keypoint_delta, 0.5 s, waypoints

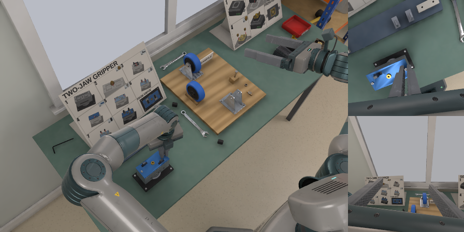R 300 697 704, -75 30 59, 66 24 72, 128. L 6 1098 512, 0 100 0, 90 0 43, 7. Base. Camera 1212, 4 85 53, 100 -4 0

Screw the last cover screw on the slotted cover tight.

R500500500500500500500500500 L500500500489500472512500525 B500500500
